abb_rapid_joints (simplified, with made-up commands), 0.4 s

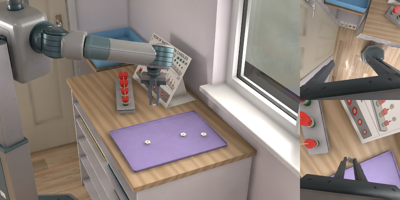R joints 79 49 -107 100 -103 66 21, 573 -312 78, 0 0 -100, 55 -83 0, 26. L joints 23 101 -7 117 106 -100 26, 384 545 435, 0 0 -100, 0 -100 0, 128. Torso joints 883. Base. Camera -868 -1659 1238, 63 60 -50, 69 -73 -1
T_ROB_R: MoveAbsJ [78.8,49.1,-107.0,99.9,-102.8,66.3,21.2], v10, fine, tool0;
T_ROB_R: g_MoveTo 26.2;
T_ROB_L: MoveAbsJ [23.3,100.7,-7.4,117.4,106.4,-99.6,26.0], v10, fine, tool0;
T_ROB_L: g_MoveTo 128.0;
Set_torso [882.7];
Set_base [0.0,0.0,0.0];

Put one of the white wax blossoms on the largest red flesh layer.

T_ROB_R: MoveAbsJ [81.1,35.9,-105.6,95.3,-99.8,69.9,22.5], v300, fine, tool0;
T_ROB_R: g_MoveTo 18.6;
T_ROB_L: MoveAbsJ [23.4,100.7,-7.3,117.4,106.5,-99.7,26.0], v10, fine, tool0;
Set_base [0.0,0.2,0.0];
